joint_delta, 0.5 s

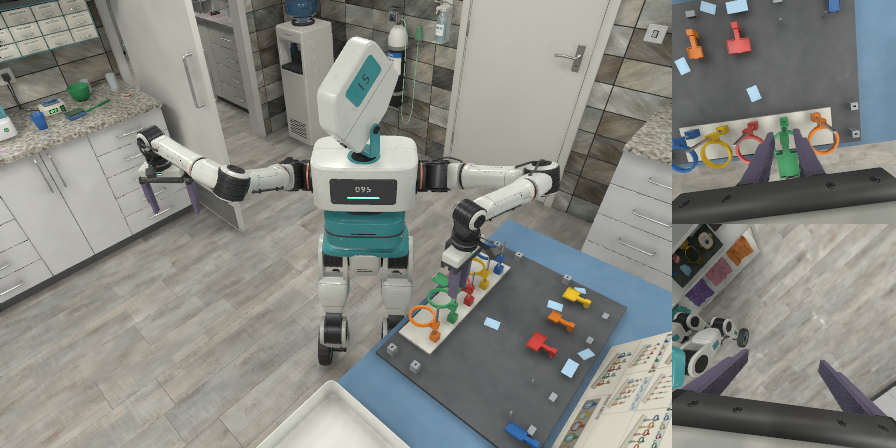R joints 117 16 67 97 62 100 59, 170 -603 235, 0 0 -100, 0 -100 0, 128. L joints 124 56 -108 111 -70 94 -77, 409 267 160, 1 2 -100, 77 -64 0, 34. Torso joints 326. Base. Camera 1236 44 1079, -76 -9 -64, -8 100 -5

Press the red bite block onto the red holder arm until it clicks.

L513497513474514527484500 B500500500
